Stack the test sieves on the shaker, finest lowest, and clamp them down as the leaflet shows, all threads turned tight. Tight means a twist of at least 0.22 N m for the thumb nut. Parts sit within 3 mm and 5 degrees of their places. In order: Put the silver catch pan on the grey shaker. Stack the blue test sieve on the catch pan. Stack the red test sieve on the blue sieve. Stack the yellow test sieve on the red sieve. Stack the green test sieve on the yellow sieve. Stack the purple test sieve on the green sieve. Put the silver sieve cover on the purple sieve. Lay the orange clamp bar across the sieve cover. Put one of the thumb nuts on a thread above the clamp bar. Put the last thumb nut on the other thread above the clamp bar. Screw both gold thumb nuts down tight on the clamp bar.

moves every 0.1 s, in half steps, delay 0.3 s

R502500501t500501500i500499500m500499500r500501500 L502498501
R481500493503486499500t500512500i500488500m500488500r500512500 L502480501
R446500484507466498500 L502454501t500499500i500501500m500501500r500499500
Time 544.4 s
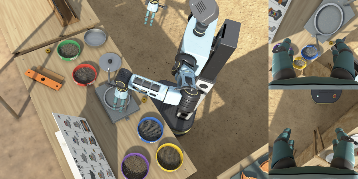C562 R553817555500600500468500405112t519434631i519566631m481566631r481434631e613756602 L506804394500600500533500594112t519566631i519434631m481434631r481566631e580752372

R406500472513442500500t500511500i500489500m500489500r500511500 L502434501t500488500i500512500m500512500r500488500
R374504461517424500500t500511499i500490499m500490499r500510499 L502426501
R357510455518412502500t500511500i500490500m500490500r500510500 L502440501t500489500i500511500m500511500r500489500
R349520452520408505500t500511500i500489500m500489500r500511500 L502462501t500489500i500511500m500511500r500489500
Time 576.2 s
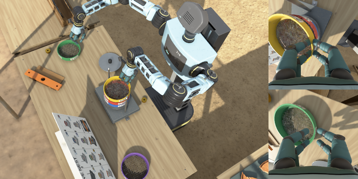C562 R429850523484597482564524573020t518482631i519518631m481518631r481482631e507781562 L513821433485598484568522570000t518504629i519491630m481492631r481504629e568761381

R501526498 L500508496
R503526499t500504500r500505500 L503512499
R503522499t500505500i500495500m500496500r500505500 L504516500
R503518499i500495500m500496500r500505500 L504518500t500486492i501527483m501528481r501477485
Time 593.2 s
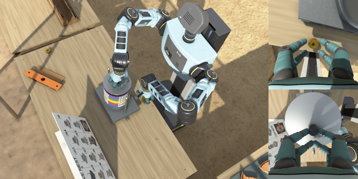C562 R502800415501600501587498549017t518484630i519517630m481505626r481495626e511755490 L543854421500600500434500575032t519524631i519476631m481476631r481524631e583769363

R496506500i500476489m500489494r500511494 L501522503
R497508501t500514495m500489495r500511495 L502524501
R502510501498500503500i500477490m500490495r500510495 L503524502
R505510503496500507500 L503520502
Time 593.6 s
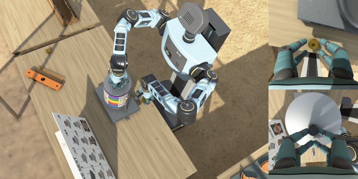C562 R502802415504600503587495549018t518484630i519517630m481506627r481495627e511756489 L543856421500600500435500576032t519524631i519476631m481476631r481524631e582770363

R507510504493500508500t500510496i500483493m500492496r500508496 L501516503t500494500i500506500m500505500r500494500
Rt500503499i500494498m500497499r500503499 L501510503t500488500i500512500m500512500r500488500
Rt500499500i500501500m500501500r500499500 L501506503t500488500r500488500
R501500503499500502500t500497500i500503500m500503500r500497500 Lt500498499i500504499m500504499r500496499
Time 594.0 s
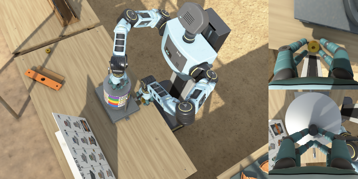C562 R502804415502600502587498549018t518484630i519517630m481506627r481494627e510756490 L543860421500600500435500576032t519524631i519476631m481476631r481524631e581772364

Rt500495500i500505500m500505500r500495500 Lt500494497i500510496m500510496r500490496
Rt500493500i500506500m500511502r500488502 Lt500490495i500517492m500517492r500482492
Rt500496500m500512503r500487503 Lt500486494i500521490m500521490r500478490
Ri500501500m500511503r500489503 Lt500489495i500519491m500519491
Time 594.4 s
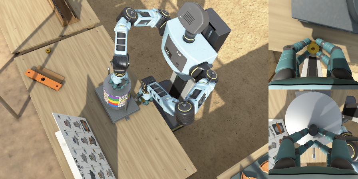C562 R502804415500600500587500549023t518481630i519520631m481508627r481492627e510756491 L543861421500600500435500576013t519515631i519485631m481485631r481515631e581773364

Rm500507502r500493502 Lt500492497i500515493m500515493r500483492
R501492503500498500500t500494500i500505500m500511501r500489501 L502492501500496500500t499495498i500511495m500510496r500488494
R498462508500494500500t500485501i500515501m500518501r500482501 L504458493500474500500
R488430516500488500500 L507418479500444500500
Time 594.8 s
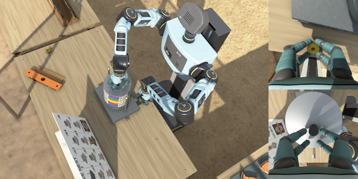C562 R502804415500600500587500549032t518476630i519524631m481520630r481480630e510756491 L543861421500600500435500576005t520510629i519489629m481489629r481512630e581773364

R458430550500478500500i500510500 L518390444500406500500t499495498e586450466
R426454585500468500500 L531382409500378500500t499493498i500514494m500512495r500485494e624454456
R400480611500460500500 L541396376500358500500t499492497i500516493m500514494r500483492e652474451
R386496624502454501500 L545414360500354500500t499490496i500518492m500516493r500481491e661498456
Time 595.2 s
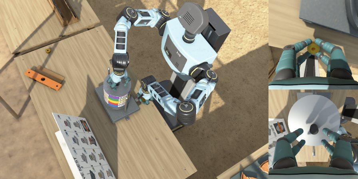C562 R501798416500600500585500552057t518463631i519536632m481536631r481464631e511754492 L543854419500600500423500564006t519511629i519489629m481489629r481512630e587768361

R382508626502454501500 L545442364501374498500e645518467
R386522624502454501500 L542464381499406497500
R409562603502454501500 L529482420499444497500
R433602577502454501500e472546565 L518492457
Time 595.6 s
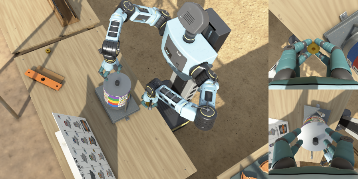C562 R485794432500600499572500570061t518461631i519538631m481538631r481462631e504755507 L549838400499600500400499495005t520511629i519489629m481490629r481512630e612766354

R462620547502462501500 L507496483498488499500
R482612524500474500500 L503500495
R497578510500484500500
hold
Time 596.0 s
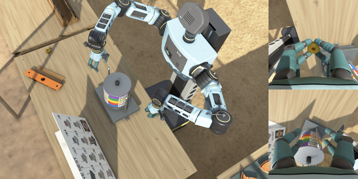C562 R471805447500600500552500585061t518461631i519538631m481538631r481462631e499761519 L553835387499600501407500464005t520510629i519489630m481490629r481512630e621769352

hold
L502498501
hold
hold
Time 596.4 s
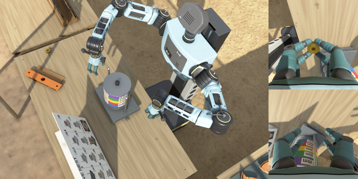C562 R469817449500600500544500590061t518461631i519538631m481538631r481462631e498765521 L553835386500600500407500462005t520510629i519489630m481490629r481512630e621769352

B502500500
B509500500
B519500500
B529500500
B537501500
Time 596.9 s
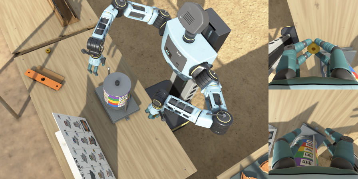C562 R469817449500600500544500590061t518461631i519538631m481538631r481462631e497765520 L553835386499600500407500462005t520510629i519489630m481490629r481512630e620769352

B544501501
Li501518491m501515492r501481491 B549501501
B552500500
B554500500
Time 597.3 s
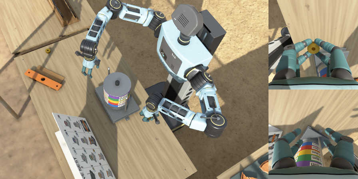C562 R457817442500600500544500590061t518461631i519538631m481538631r481462631e483765512 L541835379500600500407500462005t520510629i519489630m481490629r481512630e607769344

B553501500
Li501518491m501515493r501482491 B551501500
B546501500
Lt498491496i501518491m501515493r501482491 B540500501
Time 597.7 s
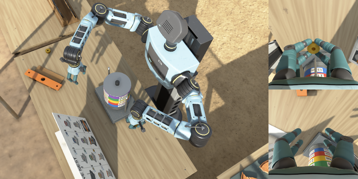C562 R437817431500600500544500590061t518461631i519538631m481538631r481462631e463765501 L521835368500600500407500462005t520510629i519489630m481490629r481512630e587769333

Li501518491m501515493r501482491 B533500501
Li501518491m501515493r501482491 B524500500
Li501518491m501515493r501482491 B514501500
Li501518491m501515493r501482491
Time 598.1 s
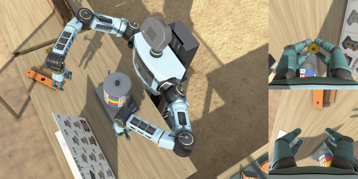C562 R421817421500600500544500590061t518461631i519538631m481538631r481462631e448765492 L505835358500600500407500462005t519511629i519489630m481490629r481512630e572769324

Li501518491m501515493r501482491
Li501518491m502515493r501482491
Li502518491m502515493r502482491
Li502518491m502515493r502482491
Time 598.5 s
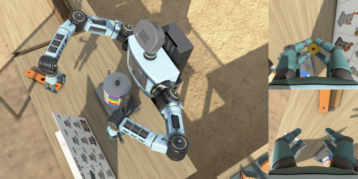C562 R416817418500600500544500590061t518461631i519538631m481538631r481462631e445765491 L500835356500600500407500462005t519511629i519489630m481490629r481512630e569769322

Li502518491m502515493r502482491
Li502518491m502515493r502482491
Li502518491m502515493r502482491
Li502518491m502515493r502482491
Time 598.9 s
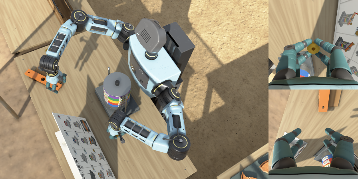C562 R417817419500600500544500590061t518461631i519538631m481538631r481462631e445765490 L500835356500600500407500462005t519511629i519489630m481490629r481512630e569769322

Li502518491m502515493r502482491
Li502518491m502515493r502482491
Li502518491m502515493r502482491
Li502518491m502515493r502482491
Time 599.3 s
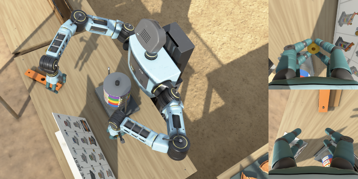C562 R417817419500600500544500590061t518461631i519538631m481538631r481462631e445765490 L501835356500600500407500462005t519511629i519489630m481490629r481512630e569769322

Li502518491m502515493r502482491
R482500520 Li502518491m502515493r502482491
R457504542 Li502518491m502515493r502482491
R428516569 Li502518491m502515493r502482491
R408530588 Li502518491m502515493r502482491
